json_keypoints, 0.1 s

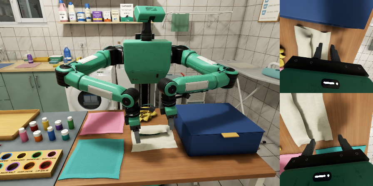R 593 -90 884, -1 15 -99, 100 1 -1, 75. L 580 77 926, -1 15 -99, 100 -1 -1, 26. Base. Camera 1259 -113 1391, -92 5 -39, 6 100 0
{"right": {"points": [593.7, -107.3, 1002.9, 545.3, -89.9, 884.5, 640.3, -89.1, 883.9]}, "left": {"points": [581.2, 59.1, 1044.5, 602.8, 76.6, 925.5, 556.9, 77.1, 926.1]}, "base": [0.0, 0.0, 0.000]}

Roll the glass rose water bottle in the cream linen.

{"right": {"points": [595.7, -115.3, 984.2, 550.4, -95.0, 866.1, 639.9, -94.4, 865.8]}, "left": {"points": [582.9, 46.9, 1015.3, 604.6, 67.5, 896.9, 558.6, 67.5, 897.4]}, "base": [0.1, 0.0, 0.000]}
